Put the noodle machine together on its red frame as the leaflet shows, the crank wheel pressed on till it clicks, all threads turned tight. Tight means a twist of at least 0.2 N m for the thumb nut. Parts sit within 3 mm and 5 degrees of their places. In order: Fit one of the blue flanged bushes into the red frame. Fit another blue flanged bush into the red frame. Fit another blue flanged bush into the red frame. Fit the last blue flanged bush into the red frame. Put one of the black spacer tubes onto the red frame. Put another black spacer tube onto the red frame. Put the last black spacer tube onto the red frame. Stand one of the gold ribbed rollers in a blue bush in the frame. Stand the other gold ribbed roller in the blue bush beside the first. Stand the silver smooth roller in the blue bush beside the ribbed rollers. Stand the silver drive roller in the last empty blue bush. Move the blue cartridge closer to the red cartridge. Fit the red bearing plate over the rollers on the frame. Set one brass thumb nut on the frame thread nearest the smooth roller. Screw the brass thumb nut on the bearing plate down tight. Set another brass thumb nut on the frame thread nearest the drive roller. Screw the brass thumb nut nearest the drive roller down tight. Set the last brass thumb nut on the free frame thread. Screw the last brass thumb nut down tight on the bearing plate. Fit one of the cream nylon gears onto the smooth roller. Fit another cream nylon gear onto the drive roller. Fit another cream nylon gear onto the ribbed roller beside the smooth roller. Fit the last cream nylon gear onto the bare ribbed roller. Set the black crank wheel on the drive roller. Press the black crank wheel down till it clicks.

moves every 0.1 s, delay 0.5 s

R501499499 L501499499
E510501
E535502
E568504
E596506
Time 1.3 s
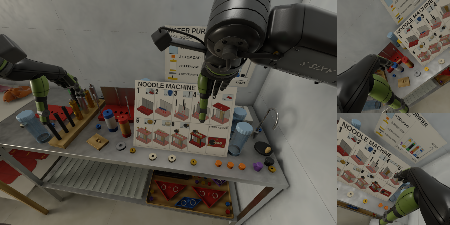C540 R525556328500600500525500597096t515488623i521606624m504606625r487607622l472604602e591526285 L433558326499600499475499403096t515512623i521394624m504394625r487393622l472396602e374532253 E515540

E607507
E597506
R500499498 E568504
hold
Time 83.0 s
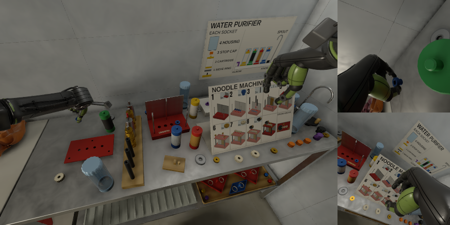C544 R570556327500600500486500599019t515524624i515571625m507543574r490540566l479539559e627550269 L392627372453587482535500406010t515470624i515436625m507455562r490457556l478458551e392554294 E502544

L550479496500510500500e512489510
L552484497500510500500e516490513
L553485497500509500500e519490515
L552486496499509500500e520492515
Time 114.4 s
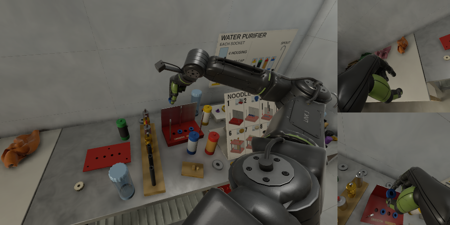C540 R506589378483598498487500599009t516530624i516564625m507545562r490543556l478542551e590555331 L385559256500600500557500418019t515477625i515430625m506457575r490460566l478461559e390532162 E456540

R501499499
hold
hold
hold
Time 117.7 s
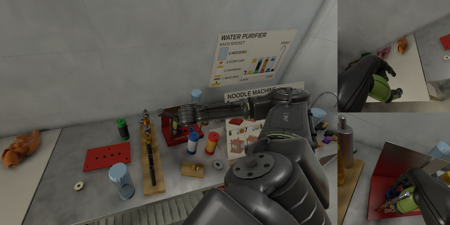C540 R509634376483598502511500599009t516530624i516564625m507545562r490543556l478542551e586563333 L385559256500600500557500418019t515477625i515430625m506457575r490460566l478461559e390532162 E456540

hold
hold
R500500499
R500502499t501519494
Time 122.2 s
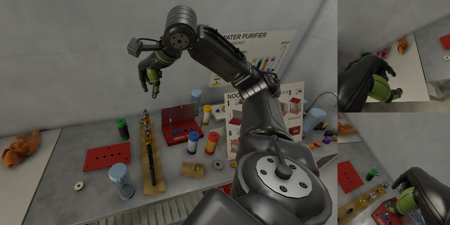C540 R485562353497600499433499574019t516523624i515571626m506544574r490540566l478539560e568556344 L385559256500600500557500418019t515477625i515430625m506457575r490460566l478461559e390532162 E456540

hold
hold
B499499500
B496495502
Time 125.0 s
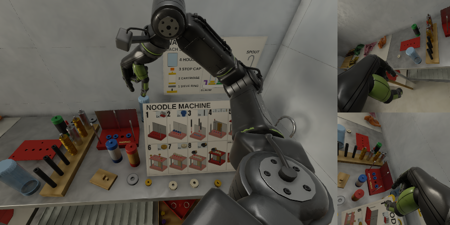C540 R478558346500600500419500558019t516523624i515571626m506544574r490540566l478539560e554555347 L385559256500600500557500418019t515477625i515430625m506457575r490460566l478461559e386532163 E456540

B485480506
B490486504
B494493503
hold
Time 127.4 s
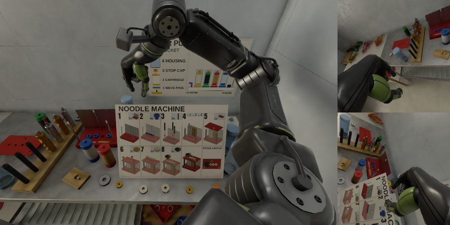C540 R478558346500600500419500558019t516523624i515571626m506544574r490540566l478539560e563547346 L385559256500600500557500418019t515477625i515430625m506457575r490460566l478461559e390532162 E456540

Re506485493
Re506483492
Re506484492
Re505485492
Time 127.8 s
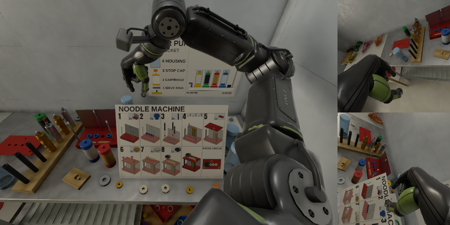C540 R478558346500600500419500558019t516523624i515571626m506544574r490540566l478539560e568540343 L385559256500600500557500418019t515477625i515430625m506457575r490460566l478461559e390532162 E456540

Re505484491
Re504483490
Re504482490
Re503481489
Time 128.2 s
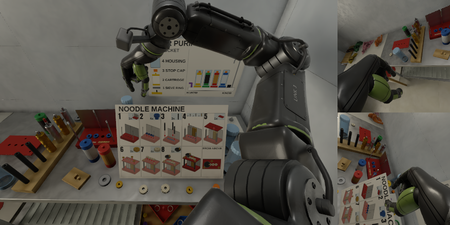C540 R478558346499600500419500559019t516523624i515571626m506544574r490540566l478539560e571533340 L385559256500600500557500418019t515477625i515430625m506457575r490460566l478461559e390532162 E456540

Re503479487
Re502478485
Re501477484
Re500482487
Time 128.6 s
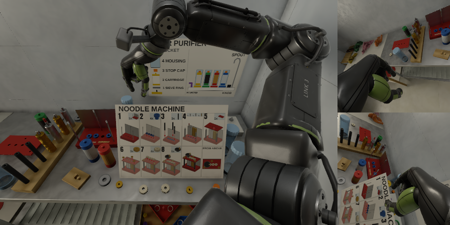C540 R478558346499600500419500558019t516523624i515571626m506544574r490540566l478539560e573526336 L385559256500600500557500418019t515477625i515430625m506457575r490460566l478461559e390532162 E456540

hold
hold
hold
B500500502
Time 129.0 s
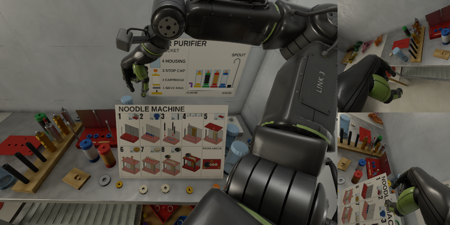C540 R478558346499600500419500558019t516523624i515571626m506544574r490540566l478539560e574518331 L385559256500600500557500418019t515477625i515430625m506457575r490460566l478461559e390532162 E456540

B498499512
B496497528
B493496546
B492495557
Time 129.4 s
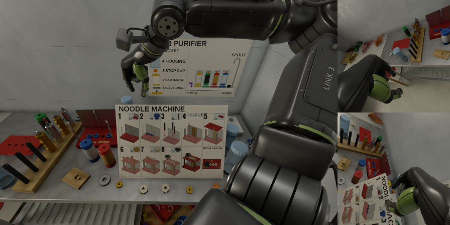C540 R478558346499600500419499558019t516523624i515571626m506544574r490540566l478539560e575513327 L385559256500600500557500418019t515477625i515430625m506457575r490460566l478461559e390532162 E456540

B491495562
B491495557
B493496547
B496497530
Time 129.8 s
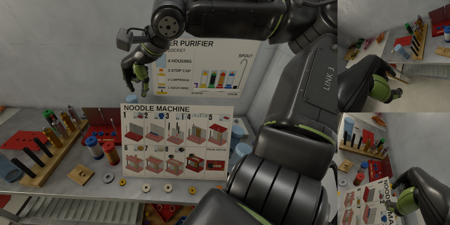C540 R478558346499600500419500558019t516523624i515571626m506544574r490540566l478539560e577513326 L386559256500600500557500418019t515477625i515430625m506457575r490460566l478461559e389532164 E456540

B498499513
hold
hold
hold
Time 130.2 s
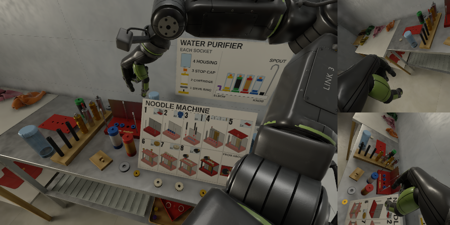C540 R478558346499600500419499558019t516523624i515571626m506544574r490540566l478539560e576513327 L385559256500600500557500418019t515477625i515430625m506457575r490460566l478461559e389532165 E456540

hold
hold
hold
Re500511508
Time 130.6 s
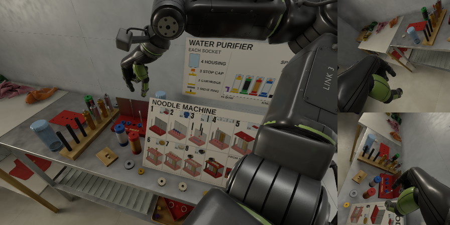C540 R478558346499600500419499558019t516523624i515571626m506544574r490540566l478539560e574513327 L385559256500600500557500418019t515477625i515430625m506457575r490460566l478461559e390532162 E456540

Re499520514
Re498522515
Re497521514
Re496520513
Re496518511
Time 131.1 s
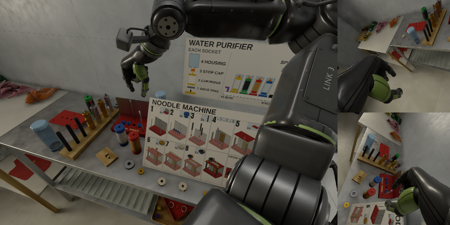C540 R478558346499600500419499558019t516523624i515571626m506544574r490540566l478539560e575513327 L385559256500600500557500418019t515477625i515430625m506457575r490460566l478461559e390532162 E456540

Re495517510
Re495517510
Re494516509
Re494515508
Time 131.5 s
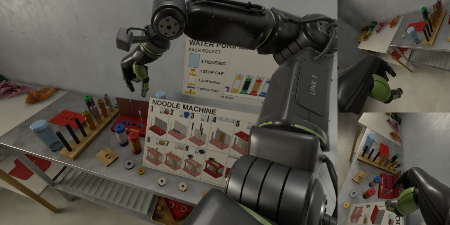C540 R478558346499600500419499558019t516523624i515571626m506544574r490540566l478539560e574522333 L385559256500600500557500418019t515477625i515430625m506457575r490460566l478461559e390532162 E456540

Re494515508
Re494514507
Re493514507
Re493515507
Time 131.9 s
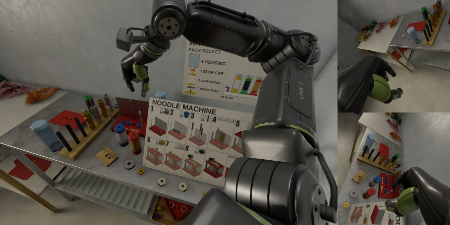C540 R478558346499600500419499558019t516523624i515571626m506544574r490540566l478539560e572530338 L385559256500600500557500418019t515477625i515430625m506457575r490460566l478461559e390532162 E456540

Re493513506
R500499499e491513506
Re490516507
hold
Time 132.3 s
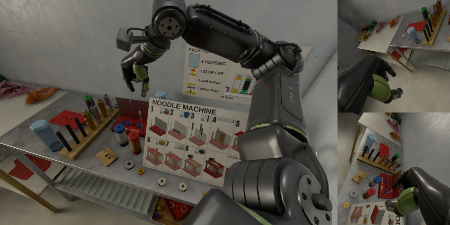C540 R478558346499600500419500559019t516523624i515571626m506544574r490540566l478539560e570536341 L385559256500600500557500418019t515477625i515430625m506457575r490460566l478461559e390532162 E456540

Re497505502
hold
hold
R504498500500499500500t500499500i500501500
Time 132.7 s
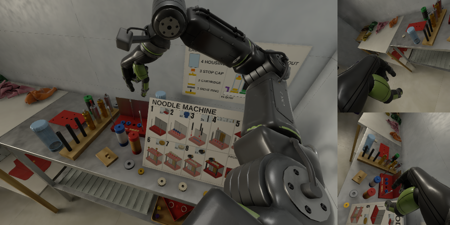C540 R478558346499600500419499558019t516523624i515571626m506544574r490540566l478539560e566542344 L385559256500600500557500418019t515477625i515430625m506457575r490460566l478461559e390532162 E456540

R522494507497496501500
R543490514494492501500
R554489517493490501500
R555488517493489501500
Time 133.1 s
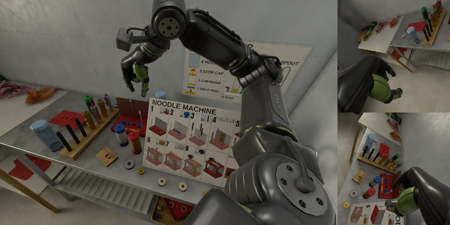C540 R478558346500600500419500558019t516523624i515571626m506544574r490540566l478539560e565545345 L385559256500600500557500418019t515477625i515430625m506457575r490460566l478461559e390532162 E456540

R552488517494489501500
R551488517494489500500
R551489517493489500500
R548489516493490500500
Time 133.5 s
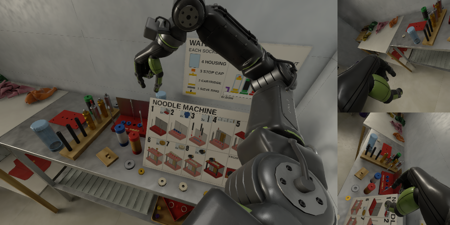C540 R490555350499600494414502552021t515522624i515572626m506544574r490540566l478539560e573547342 L386559256500600500557500418019t515477625i515430625m506457575r490460566l478461559e391532162 E456540

R530493509496494500500
R510497502
hold
hold
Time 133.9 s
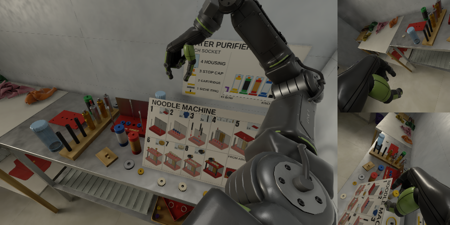C540 R512551357499599484407505537021t515522624i515572626m506544574r490540566l478539560e585550334 L385559256500600500557500418019t515477625i515430625m506457575r490460566l478461559e390532162 E456540

hold
hold
R500499499
hold
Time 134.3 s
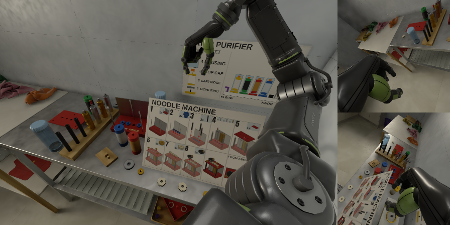C540 R523548361500598479405506529021t515522624i515572626m506544575r490540566l478539560e588551332 L385559256500600500557500418019t515477625i515430625m506457575r490460566l478461559e390532162 E456540

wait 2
R500500499500501499500
R502503500498504499500
R504507500497506498500
R507510501496509497500
R508512501495512496500
R510514501495515495500
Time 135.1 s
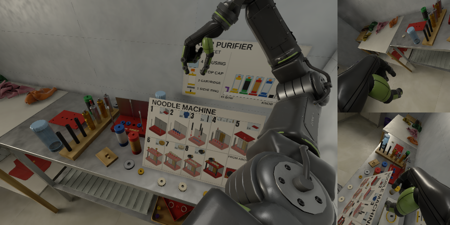C540 R523548361500598479405506530021t515522624i515572626m506544575r490540566l478539560e588551332 L385559256500600500557500418019t515477625i515430625m506457575r490460566l478461559e390532162 E456540

R512515501495517493500
R513516501494519492500
R514517501494520492500e511497488 Le500501500
R516516500495522491500e513495485
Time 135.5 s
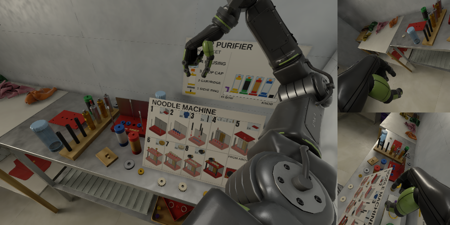C540 R524551361501597475408511537021t515522624i515572626m506544574r490540566l478539560e590552331 L385559256500600500557500418019t515477625i515430625m506457575r490460566l478461559e390532162 E456540

R518516500496525489500e512491485
R518514500498525489500e511490486
R517512501499524489500e509487487
R517510501500524488500e508483487
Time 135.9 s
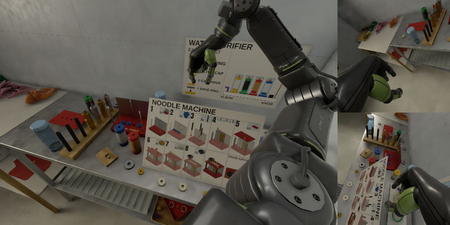C540 R529558362503594466421523558021t515522624i515572626m506544575r490540566l478539560e593553327 L385559256500600500557500418019t515477625i515430625m506457575r490460566l478461559e390532162 E456540

R515508501502523488500e506481488
R513505501504522488500e503479490
R511503501505520488500e500476492
R509501501506518489500e498477494
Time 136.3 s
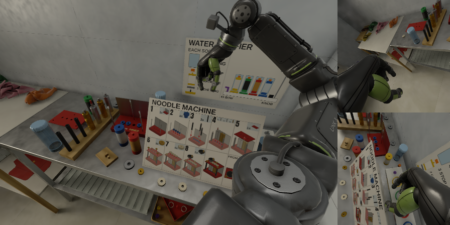C540 R536565362503592460449536578021t515522624i515572626m506544574r490540566l478539560e598549322 L385559256500600500557500418019t515477625i515430625m506457575r490460566l478461559e390532162 E456540

R507500502507516489500e496478496
R504500502507514490500e495479497
R502499502507512491500e493480499
R500498502507510492500e493481499
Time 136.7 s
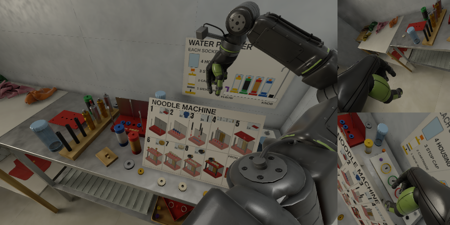C540 R543569363505592461486540591021t515522624i515572626m506544575r490540566l478539560e601541317 L385559256500600500557500418019t515477625i515430625m506457575r490460566l478461559e390532162 E456540

R499498502507508493500
R499499501506506495500e493487500
R499499501505504496500
R499499500503503497500
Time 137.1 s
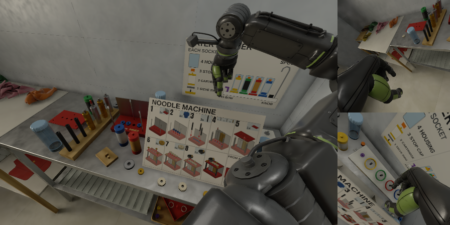C540 R546570365512594468515531594021t515522624i515572626m506544575r490540566l478539560e599531315 L385559256500600500557500418019t515477625i515430625m506457575r490460566l478461559e390532162 E456540

R499499500502502499500
hold
hold
R519502493499507497500e500482485
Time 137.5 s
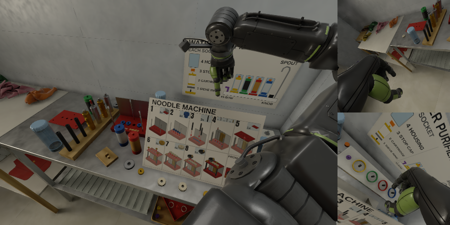C540 R546569366518595475530519594021t515522624i515572626m506544575r490540566l478539560e596524315 L385559256500600500557500418019t515477625i515430625m506457575r490460566l478461559e390532162 E456540

R538505487497515494500e504476474
R546505484497518493500
R546506484497517493500
R547506485497517493500
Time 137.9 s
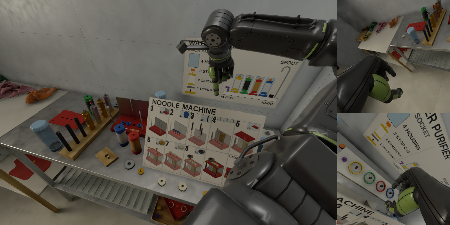C540 R546569367519596478533515593021t515522624i515572626m506544574r490540566l478539560e595523315 L385559256500600500557500418019t515477625i515430625m506457575r490460566l478461559e390532162 E456540

R547506485497518492500
R546506485497518492500
R545506485497518493500
R545506485497518493500
